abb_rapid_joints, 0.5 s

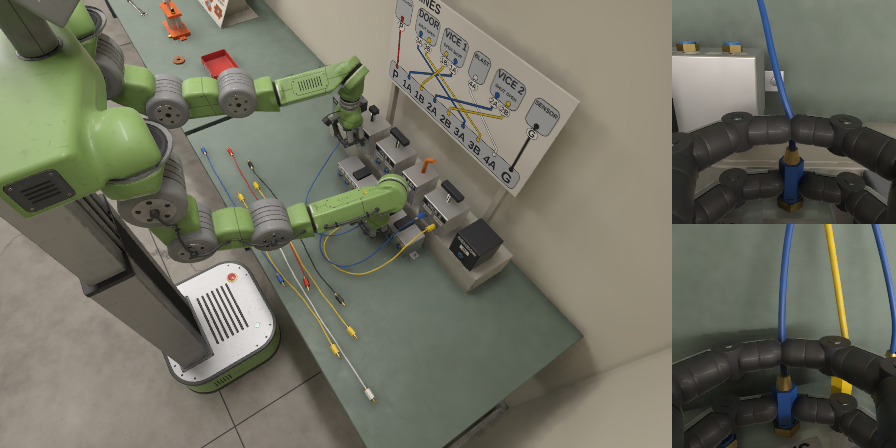R joints 14 7 55 35 154 125 35, 555 -237 33, 0 31 -95, 1 95 31, 0, tips 18 -7 130, 18 5 131, -18 12 129, -18 -12 130. L joints -19 45 32 22 138 123 66, 642 8 123, 0 0 -100, 1 100 0, 0, tips 19 9 130, 18 -3 130, -18 -7 130, -18 17 129. Torso joints 722. Base. Camera 116 -733 1049, 30 45 -84, 85 -53 2
T_ROB_R: MoveAbsJ [13.8,6.7,54.8,35.0,153.9,125.2,35.2], vmax, fine, tool0;
T_ROB_R: g_MoveTo 0.0;
T_ROB_R: Set_thumb [18.3,-6.7,130.5];
T_ROB_R: Set_index [18.4,4.8,130.7];
T_ROB_R: Set_middle [-18.4,11.8,129.4];
T_ROB_R: Set_ring [-18.4,-11.7,129.8];
T_ROB_L: MoveAbsJ [-18.5,44.6,31.7,22.2,137.6,122.7,65.7], vmax, fine, tool0;
T_ROB_L: g_MoveTo 0.0;
T_ROB_L: Set_thumb [18.9,8.9,130.3];
T_ROB_L: Set_index [18.4,-2.6,130.2];
T_ROB_L: Set_middle [-18.4,-7.1,129.7];
T_ROB_L: Set_ring [-18.4,16.6,128.9];
Set_torso [721.6];
Set_base [0.0,0.0,0.0];

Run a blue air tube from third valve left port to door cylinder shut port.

T_ROB_R: MoveAbsJ [13.9,6.8,55.0,34.9,153.8,125.4,34.9], vmax, fine, tool0;
T_ROB_R: g_MoveTo 23.5;
T_ROB_R: Set_thumb [18.3,-19.2,130.9];
T_ROB_R: Set_index [18.4,18.9,130.7];
T_ROB_R: Set_middle [-18.4,20.1,131.1];
T_ROB_R: Set_ring [-18.4,-20.7,131.3];
T_ROB_L: MoveAbsJ [-18.6,45.2,31.3,22.0,137.6,122.3,65.6], vmax, fine, tool0;
T_ROB_L: g_MoveTo 24.0;
T_ROB_L: Set_thumb [18.7,19.1,131.2];
T_ROB_L: Set_index [18.4,-19.3,130.9];
T_ROB_L: Set_middle [-18.4,-22.9,131.0];
T_ROB_L: Set_ring [-18.4,19.6,131.6];
Set_base [0.6,0.0,0.1];
